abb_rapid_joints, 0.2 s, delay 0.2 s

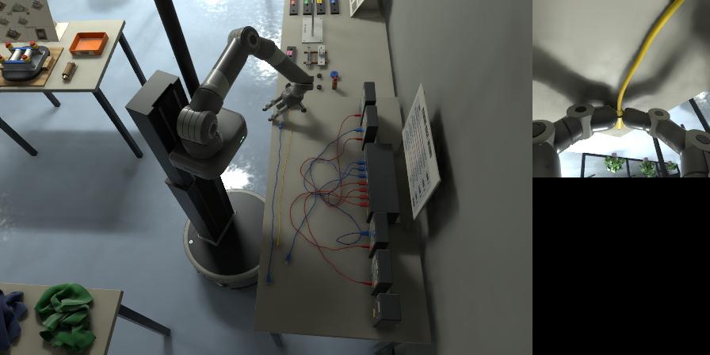R joints -95 76 -30 85 -81 -66 -23, 105 588 11, -44 11 -89, -48 -87 13, 4, tips 0 -16 159, 30 115 165, 0 11 160, -30 115 165. Torso joints 918. Base. Camera 731 -588 1507, -30 42 -86, 89 45 -8
MoveAbsJ [-94.6,75.9,-29.6,84.5,-80.9,-65.8,-23.2], vmax, fine, tool0;
g_MoveTo 3.9;
Set_thumb [0.0,-16.1,158.5];
Set_index [30.3,115.3,164.6];
Set_middle [0.0,11.1,160.1];
Set_ring [-30.3,114.8,164.5];
Set_torso [918.0];
Set_base [0.0,0.0,0.0];

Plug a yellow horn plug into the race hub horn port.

MoveAbsJ [-95.3,71.3,-30.5,87.8,-82.7,-67.0,-21.7], vmax, fine, tool0;
g_MoveTo 0.0;
Set_thumb [0.0,-2.0,149.2];
Set_index [30.3,102.6,173.1];
Set_middle [0.0,-11.6,145.2];
Set_ring [-30.3,102.3,172.9];
